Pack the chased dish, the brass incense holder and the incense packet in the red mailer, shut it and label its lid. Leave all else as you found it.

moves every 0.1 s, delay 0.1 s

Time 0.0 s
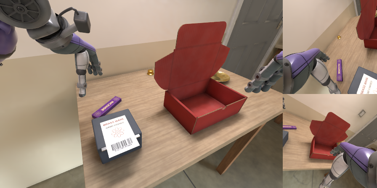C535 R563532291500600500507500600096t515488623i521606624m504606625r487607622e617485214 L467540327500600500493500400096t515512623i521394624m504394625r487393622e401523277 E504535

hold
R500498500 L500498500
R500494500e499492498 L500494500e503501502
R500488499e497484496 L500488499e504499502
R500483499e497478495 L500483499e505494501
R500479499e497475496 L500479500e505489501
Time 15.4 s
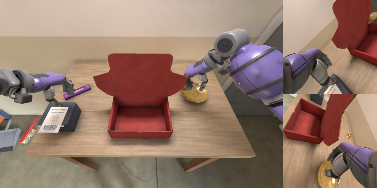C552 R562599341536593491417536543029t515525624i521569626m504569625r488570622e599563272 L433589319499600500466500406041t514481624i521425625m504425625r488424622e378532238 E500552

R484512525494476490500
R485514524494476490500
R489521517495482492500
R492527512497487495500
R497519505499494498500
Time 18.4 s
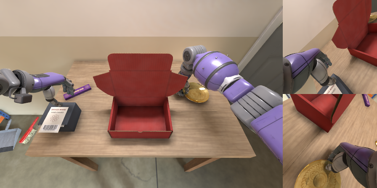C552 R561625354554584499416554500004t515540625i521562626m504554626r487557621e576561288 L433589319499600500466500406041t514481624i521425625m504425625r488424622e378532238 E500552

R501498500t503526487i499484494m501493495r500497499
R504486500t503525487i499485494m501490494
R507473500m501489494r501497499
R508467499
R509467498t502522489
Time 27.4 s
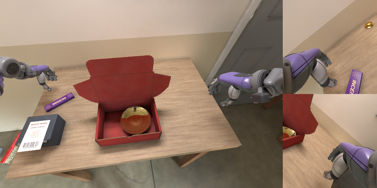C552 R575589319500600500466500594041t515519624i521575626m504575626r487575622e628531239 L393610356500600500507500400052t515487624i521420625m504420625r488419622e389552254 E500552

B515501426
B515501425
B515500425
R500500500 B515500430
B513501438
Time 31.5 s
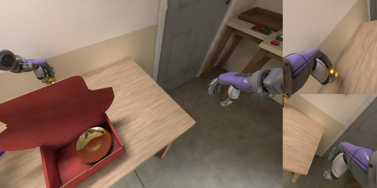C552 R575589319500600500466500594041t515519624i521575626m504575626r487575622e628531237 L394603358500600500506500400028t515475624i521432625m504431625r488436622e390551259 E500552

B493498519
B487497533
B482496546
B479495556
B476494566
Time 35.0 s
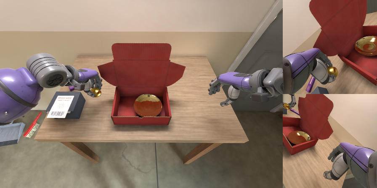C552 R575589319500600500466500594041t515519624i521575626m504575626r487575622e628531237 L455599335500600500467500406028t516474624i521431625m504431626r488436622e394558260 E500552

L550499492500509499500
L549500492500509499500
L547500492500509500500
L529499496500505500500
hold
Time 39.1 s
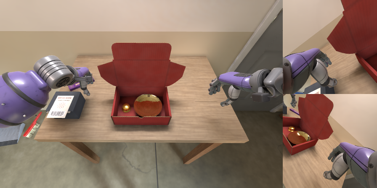C552 R575589319500600500466500594041t515519624i521575626m504575626r487575622e628531237 L445601342499600504508504400050t515486624i521421625m504421625r488420622e397562261 E500552

L466506544502481500500
L466505544503481500500
L467505542503481501500
L472511537502484501500
L481521526501489501500
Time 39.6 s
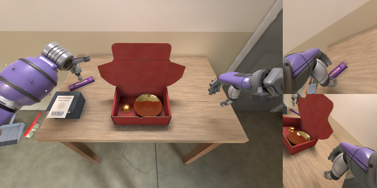C552 R575589319500600500466500594041t515519624i521575626m504575626r487575622e628531237 L425604368497600507545507411050t515486624i521421625m504421625r488420622e408563273 E500552

L489522515501494501500
L496512506
hold
hold
hold
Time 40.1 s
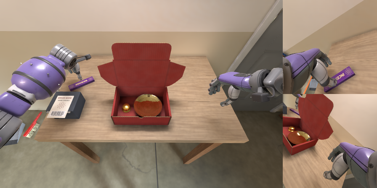C552 R575589319500600500466500594041t515519624i521575626m504575626r487575622e628531237 L419611375495600507554508416050t515486624i521421625m504421625r488420622e414564278 E500552

hold
L500500500500499500500
hold
L501500501
hold
hold
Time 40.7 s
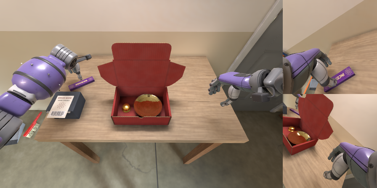C552 R575589319500600500466500594041t515519624i521575626m504575626r487575622e628531237 L419611375495600507555509417050t515486624i521421625m504421625r488420622e415564278 E500552

hold
L500519500
L501538500t500497500i500503500m500503500r500503500
L501540500t500492500i500508500m500509500r500509500e510509500
L500528500t500488500i500512500m500512500r500512500e507505501
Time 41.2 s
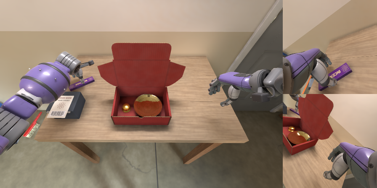C552 R575589319500600500466500594041t515519624i521575626m504575626r487575622e628531237 L420622375495600507555508417048t515485624i521422625m504422625r488421622e417567278 E500552

L499514500t500489500i500512500m500512500r500512500
Lt500489500m500505500r500506500
Lt500499499i500501499m500501499r500501500
Lt500494498i500502499m500501499r500502499
Lt501490497i499505498m500503498
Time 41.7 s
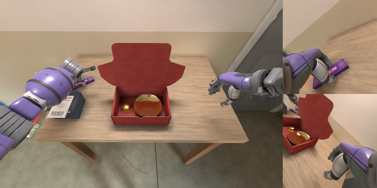C552 R575589319500600500466500594041t515519624i521575626m504575626r487575622e628531237 L420626376495600507555509417031t515477625i521432626m504432626r487432622e419568279 E500552

Lt501488497
Lt501488498i499506499m500504499
Li500506499
hold
hold
R493495506501487499500t500498501i500502500m500502500r500502500 L501483500
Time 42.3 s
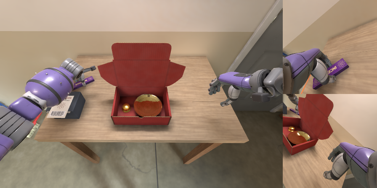C552 R575589319500600500466500594041t515519624i521575626m504575626r487575622e628531237 L420627376495600507555509417030t516476624i521432625m504432625r487432622e419568278 E500552

R486490512501474497500t500498501 L502466499500501500500
R482487515502469497500t500498500 L505461493501503500500
R482488515502469497500 L510468484500505500500
R482488515502468497500 L517475473500508500500
R483488515502468496500 L524481465499511500500t499488497e475498477
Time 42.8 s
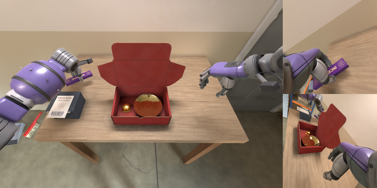C552 R568585325504600503431500572045t514517625i521577626m504577626r487577622e625537245 L422613372495600508552509415030t516476624i521432625m504432625r487432622e412566275 E500552

R483488514502468496500 L527485461499512500500e476497476
R483488514502469497500 L528486460499513499500e479496477
R483489515502469497500 L530487460499513499500e482497480
R483488515502469497500 L532488461499512500500e486497484
R484489514502469497500 L534491466499511500500
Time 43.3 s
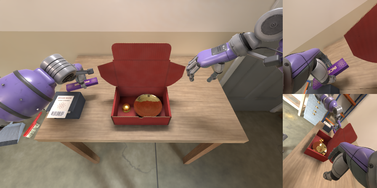C552 R558578334506599510401504516046t514516624i521577626m504577626r487577622e616544264 L438603350497600509530509405029t516476624i521432625m504432625r487432622e401564263 E500552

R484488514503469496500 L537491470500510499500
R483489515503469496500 L539494474499509499500
R483487515502469496500 L542495477499508500500
R483488515502469496500 L545496482499506500500
R484488515502469497500 L548497485500505500500
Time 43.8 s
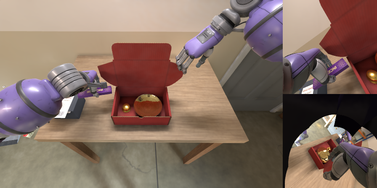C552 R549571341504598517409511460046t514516624i521577626m504577626r487577622e600542283 L458599335498600509514509401029t516476624i521432625m504432625r487432622e401567261 E500552

R484488515502468497500e466476527 L551499488500505500500e530514519
R485489513502471497500e470470523 L551500490500504500500e533512521
R490493509502482497500e481479513 L551500491499504499500
Re493492504 L552500491499504499500
L553500491500504500500t498489497
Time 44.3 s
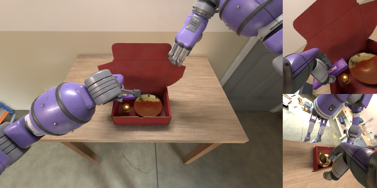C552 R542566348500598520436516425046t514516624i521577626m504577626r487577622e585531295 L482599330499600509507509401029t516476624i521432625m504432625r487432622e418574271 E500552

L553500491500504500500
L552500491500504500500
R500500500 L546500492500504500500
L529500494
hold
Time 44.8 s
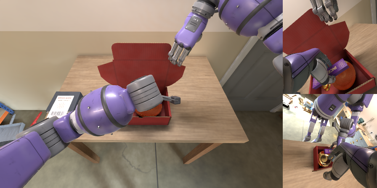C552 R542566348501598521436516425046t514516624i521577626m504577626r487577622e584531295 L511599325500600508499508400030t515477624i521432625m504432625r487432622e440579278 E500552

L501499500
Le498497502
L500500500
hold
hold
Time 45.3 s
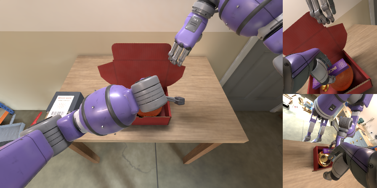C552 R542566348500598521436516425046t514516624i521577626m504577626r487577622e584531295 L512599324500600509499509400030t515477624i521432625m504432625r487432622e442578279 E500552

hold
L500518502t500488498
L500537503
L500544503
L500539503e496508490
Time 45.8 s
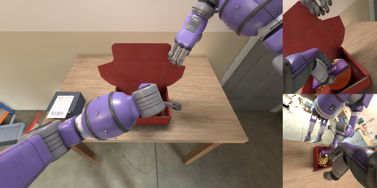C552 R542566348500598521436516425046t514516624i521577626m504577626r487577622e584531295 L512609325500600508499508400030t515477624i521432625m504432625r487432622e441581276 E500552

L500530502
L499518501t500491498i500504499m500502499r500501500
L500510500t500497500i500501500m500501500
L500505500t500501500i500499500m500499500r500499500
Lt500501500i500499500m500499500r500499500
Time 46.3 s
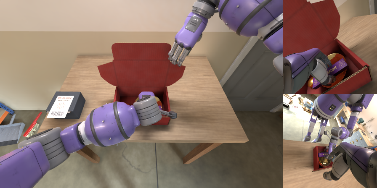C552 R542566348500598521436516425046t514516624i521577626m504577626r487577622e584531295 L512620326500600509499509400031t515477625i521432625m504432625r487432622e440584272 E500552

Lt500502500i500498500m500498500r500498500
R500500500 Lt500502500i500497500m500497500r500497500
Lt500506500i500494500m500493500r500493500
Lt500506500i500492500m500492500r500491500
hold
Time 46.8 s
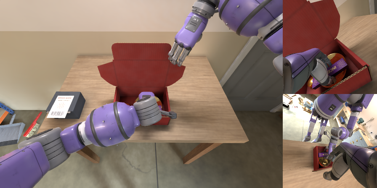C552 R542566348500598521436516425046t514516624i521577626m504577626r487577622e584531295 L512620326500600508499508400040t515482625i521427626m504426625r487426622e440584272 E500552

hold
hold
L500483499
L500466499
L499456497500502500500e500488514
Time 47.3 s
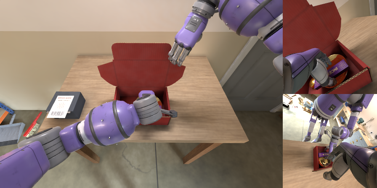C552 R542566348500598521436516425046t514516624i521577626m504577626r487577622e584531295 L512616326500600509499509400048t515485625i521422626m504422625r487421622e440583272 E500552

L497456496500504501500e497486515
L492463498500511502500e487485513
L488473503500519503500e477483509
L484479507501525504500e467480507
L482482509501527504500t500499500
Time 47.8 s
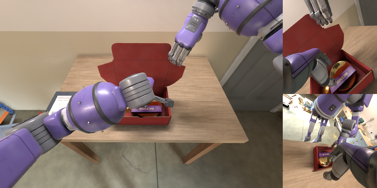C552 R542566348500598521436516425046t514516624i521577626m504577626r487577622e584531295 L508597326499600509478509403048t515485625i521422626m504422625r487421622e435576279 E500552

L480485510500529504500r500501500
L480485511500530504500
L480486511500530504500
L480486511500530504500
L479486511501531504500
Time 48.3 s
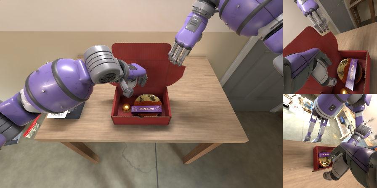C552 R542566348500598521436516425046t514516624i521577626m504577626r487577622e584531295 L497588331496599512430506429048t515484625i521422625m504422625r487422622e417564280 E500552

L480486511501530504500i500501500m500501500
L480486511500530505500
L480486511500530505500
L480486510501530504500
L480486510501531504500
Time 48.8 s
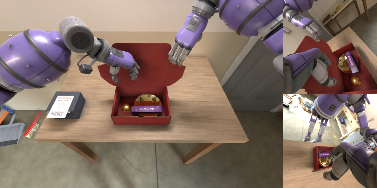C552 R542566348500598521436516425046t514516624i521577626m504577626r487577622e584531295 L487581337496599516403499476047t515484625i521422626m504423625r487422622e409552282 E500552

L480486510500531505500
L480486511500531505500
L481487510501531505500
L480486511501531505500
L480486511501530505500
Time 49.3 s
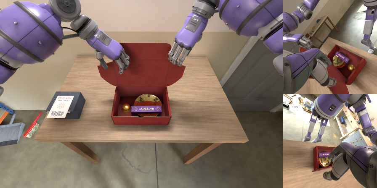C552 R542566348501598521436516425046t514516624i521577626m504577626r487577622e584531295 L476573343498598519406491532047t515484625i521423626m504423625r487422622e413544288 E500552

L480486510501530505500
L480487510501531505500e519476516
L481487510501529505500e517471514
L488491507501518504500e510479508
Le504492503
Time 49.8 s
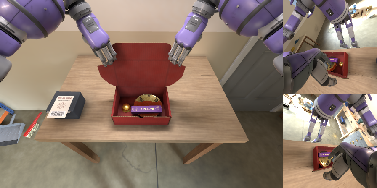C552 R542566348501598521436517425046t514516624i521577626m504577626r487577622e584531295 L467567348501598521434485573047t515484625i521423626m504423625r487422622e422533296 E500552

hold
hold
hold
hold
R500514500 L500515500
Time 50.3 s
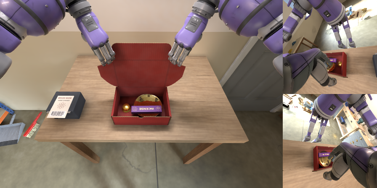C552 R542566348500598521436516425046t514516624i521577626m504577626r487577622e584531295 L466566349500598521438484577047t515484625i521423626m504423625r487422622e423531296 E500552

R500529500 L499530501
R500537501 L499537501
R500533501t501503500i500496500m500496500r500497500 L500532501t500497500i500503500m500503500r500503500
R500521499500499500500t501506500i500494500m500494500r500494500 L500521499500501500500t500495500i500505500m500505500r500505500
R501507499i500494500 Lt500495500i500505500m500505500r500506500
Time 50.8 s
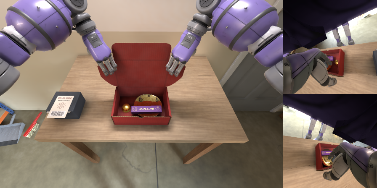C552 R542579348501598521436516425045t514517624i521576626m504576626r487577622e584537294 L465579349500598521438484577046t515484625i521423626m504423625r487422622e423537295 E500552

R501500498500498500500t500505500i500494500m500494500r500494500 L500500498500502500500t500495500i500505500m500505500r500506500
R500500498t500504500i500494500m500494500r500494500 L500500498t500496500i500505500m500505500r500506500
R500500498500499500500t500504500i500494500m500494500r500494500 L500500498500501501500t500496500i500506500m500505500r500506500
R500500498500499500500t500504500i500494500m500494500r500494500 L499500498500501501500t500495500i500506500m500505500r500506500
R500500498500498499500t500505500i500494500m500494500r500494500 L499500498500502500500t500495500i500506500m500505500r500506500
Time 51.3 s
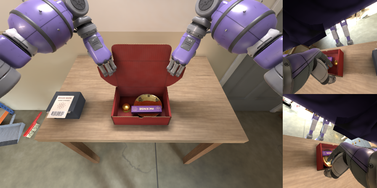C552 R542581347500598521438516423028t515523624i521566626m504567626r487567622e585538294 L465581348500598521440483578031t515477625i521431626m504431625r487432622e423538295 E500552

R500500497t500501500i500494500m500494500r500494500 L500500497t500494500i500506500m500505500r500506500
R499500497500499500500t500499500i500493500m500494500r500499499 L500500497500501500500t500500499i500506500m500505500r500506500
R500500497i500493500m500494500 L500500497i500506500m500505500r500504499
R500500498i500493500m500494500 L500500497i500506500m500506500r500501499
R500500497i500493499m500494499 L500500497i500506500m500506500
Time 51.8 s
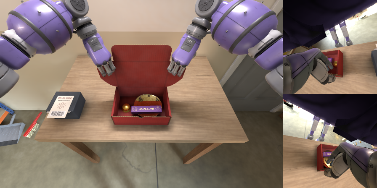C552 R542581346500598521440517422018t515524625i521556626m504557626r487563621e586539293 L465581347500598521442483580020t515475624i521441626m504440626r487439622e422539295 E500552

R499500496t501506499i500496499m500498499 L500500497i500506500m500506500
R499500496501501500500t501514497i500494497m500498498 L501500496501499500500i500506500m500506500
R499500496501502500500t502522494i499492496m500497498r500498500 L502500495501498500500i500502499m500501499
R498500495500504501500 L502500495500496499500t501491499i500505498m500501499r501501500
R496500493500508502500t501511497i500497499m501495498 L503500494500492498500t502484497i499507497m500502498r501502500e489501494
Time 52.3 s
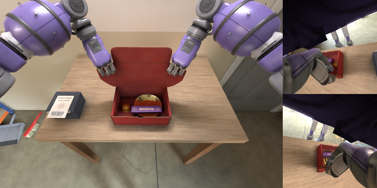C552 R542582344501598522438517423003t515532623i520546623m504554625r487563621e588539292 L466581345500598522440482578013t514476624i521449625m504447625r487439621e420539293 E500552

R495500492501513503500t501511497i500497499m501493497r501497499 L504500492500487497500t501489498i500503498m500501499r500501500
R494499492501516504500t501513496i500496498m501493496r501496499e517504489 L506499492501484496500t501491498i500503499m500503499
R493500493500518505500t501515495e516503488 L507500492501482495500t500491498i500502500m500504499r500502499
R492500493501519505500t501518494i499494498m500491497 L508500493501482495500t501488497i500503499
R491500493501519505500m500492497 L509501493501482495500t501485496i499504498
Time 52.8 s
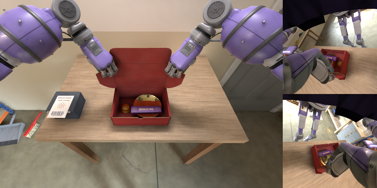C552 R540582340500597522422514439002t516532623i521545622m504553624r488560621e595542287 L468581341500597523423485562005t515471624i521454623m504448624r487439622e412542288 E500552

R491500494501518505500 L510501494501482495500t501484495i499504498m501503498
R491501494502518505500t501519494i500492497m501493497 L510501494501482495500t501483495i499505498m501504498r500501500
R491502494502518505500i500491496 L510502494502481495500t501484494i500507497
R491503495502518505500 L510503494503481495500t500482494i500510496m500504499
R490504495503518505500 L511503494503482495500m500504499r500501500
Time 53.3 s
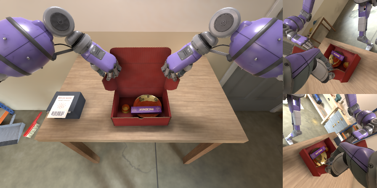C552 R535582337500597525404507473000t516532624i523544623m505549624r488559620e602545280 L472582338500597525405492529000t516467623i521455623m505451623r488442621e405545282 E500552

R489504494504517505500t500520493i496494497 L512504494504483494500
R488506493505517505500 L512506493505483494500
R488509491507516505500 L512509490507484494500t500481494m500501500r500501500
R491513486512511504500i498490495m500497498 L510514485511489496500
R495517481516506503500 L507518481515494497500
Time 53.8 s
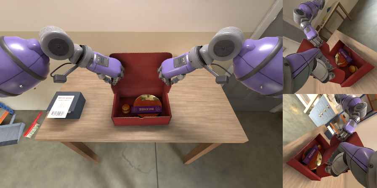C552 R530584334501595533400500502000t516533624i520546624m505547624r488559620e608548273 L477584334500594533400500500000t516468623i522455624m504453623r488443621e399549274 E500552

R498522479518503502500e517508471 L503523479518497498500t499482494m500502499r500501500e483509471
R499525479518501501500m500499500e514510471 L501526479519500499500
R499527481519499500500 L500529481519501500500
R499526484518499499500 L500529485517501500500t499486495i498508496
R499517490511499499500 L499520491510501501500t500495499i499503499m500501500
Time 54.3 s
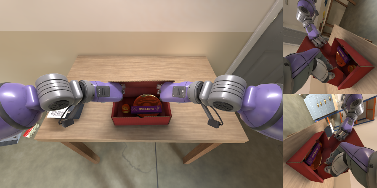C552 R528595323501577563400495507000t517532624i525544624m505546623r488559620e615554257 L479594324501577564400504496000t515468624i522455624m504454623r488444621e391554258 E500552

L497510497503501501500t502500500i500499500m500499500r500499500
R501502500 L495504500500502502500t502501500m500498500r500498500
L494502499t502501500i500498501m500497500r500497500
R502502500i494489494m499500500 L495498496500502502500t502501499i501495501m500497500r500497500
R502502500 L497494492499502502500m500497500r500497500
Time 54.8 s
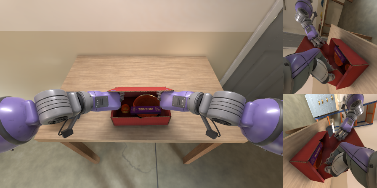C552 R528597321500573568400494506000t517533624i525545624m505547624r488559620e616556252 L477597321501573568400503498003t515471624i521455624m504452623r488442621e389555253 E500552

L498484483495505505500t501506500i501486501m500488501r500492500
L499476475491510508500t500501500i501487501m500491501r500497501
R501501501m501498499 L503473475490516512500t499506501i500482500m500487502r500492501
L507476479490521514500t499506501i499485500m500489501r500493501
R500501501 L511478484490524516500t499504501r500494500
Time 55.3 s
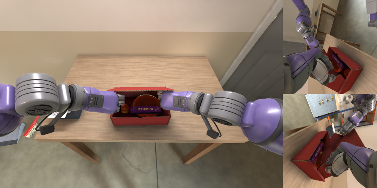C552 R529597321501573568400495506000t515533624i523545624m504548624r488559620e617556252 L477587310502580560402489517022t516476624i522439625m504439625r488434622e387546256 E500552

L514478487491526517500t499501500i499495500r500499500
L516479490493527517500t499497500
Rt502519494i497488494 L517479493495527517500t500496500
L518480495497527518500
L520481498500527517500t500498500
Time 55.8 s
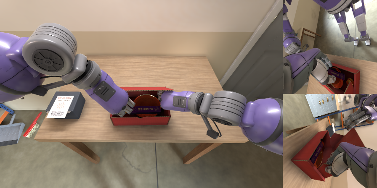C552 R529597321501573568400495506000t515533624i521545624m504548624r488559620e617556252 L485576304501587549428467561029t515476624i521431625m504432625r488431622e398542276 E500552

L521482500502527516500
L521482501504527515500
L519484503506528512500e535479524
L515486505507528507500
L509488507508529501500
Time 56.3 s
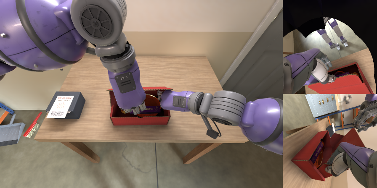C552 R529598321501573568400495506000t514534624i519546624m504549624r488559620e616556252 L495567305505584554477448582028t515475624i521431625m504432625r488431622e420533295 E500552

L505492509508527496500
L501496506505517496500
hold
hold
L501500501
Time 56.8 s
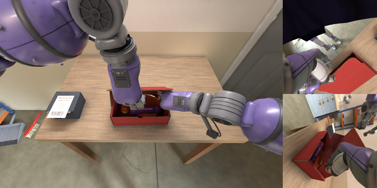C552 R529598322501573568400495506000t514534624i519546624m504549624r488559620e617556252 L498564307525579557501441581028t515475624i521431625m504432625r488431622e421531295 E500552

L500500501
L500501501
L498507506501498500500
Rt503513496i500489495m500498499 L497514511502497500500t500497500i500501500m500502500r500503500
R499501501500498499500t501504499i500496499m500499500 L498518514503498500500t500495500i500503500m500504500r500505500
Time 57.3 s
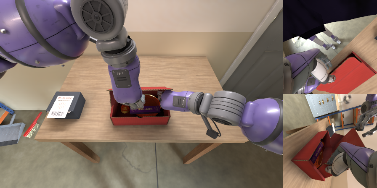C552 R529598322501573568400495506000t514534624i519546624m504549624r488559620e616556252 L498566309524578558500441580028t515475624i521431625m504432625r488431622e421532295 E500552

R499501502500496499500t500499500i500501500m500501500r500501500 L499517515503499500500r500505500
R501500500500496499500t499499500i498502500m500502500r500502500 L499514513502500500500t500495500i500504500m500504500r500505500
R502499498500498498500t500499500i499506502m500503500r500503500 L499510510502500500500t500496500i500504500m500504500r500505500
R502497496500498498500t500499500i500504501m500503500r500503500 L500506505503500500500t500496500m500504500r500505500
R504493492i499506501 Lt500496500i500504500m500504500r500505500
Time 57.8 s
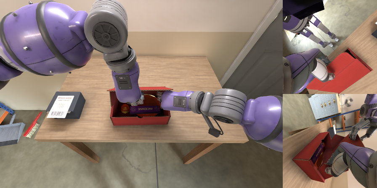C552 R529597321499573568400498501003t514531624i519548625m504551624r488561620e617554253 L497573316523575561499437578016t515468624i521436625m504438625r488439622e420536294 E500552

R511484484499499500500t500494500i499510500m500511501r500507501 L500500499501500500500t499500500i500504501m500504501r500505500
R519477479497500500500t500499500i500509501m500507501r500503501 L500500499i500504500m500504500r500505500
R531478491492500499500t501494500i501514500m500509500r500508501 Lt500501500i500505500m500505500r500506500
R538483509487499498500t501499500i502506500r500503500 L501501500501500500500i500506500m500506500r500505500
R530486526484499499500t501493500i502509500m500508500r499508500 L500502500507500500500i500505500
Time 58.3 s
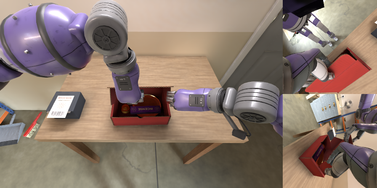C552 R539589315500578562400499500020t515527624i519562626m504561625r488568622e624543247 L497573316523574563499436577010t515468625i521442625m504445625r488447622e419536294 E500552

R516488535482499500500t500492500i501508500m500509500r499508500 L500504499514500500500i500506500m500504500
R500489541481499500500t500494500r500506500 L500505497517500501500t500495499i500502499m500500499r500503500
R489489545481500500500t500499500r500501500 L500505497518500501500t501488497i500504498m500501499
R478494542482500499500t500502500r500498500 L500505497518500500500t502480494i499507496m500503498
R471500536484500499500r500496500 L499505497518500500500t502478492i499509496m500505498
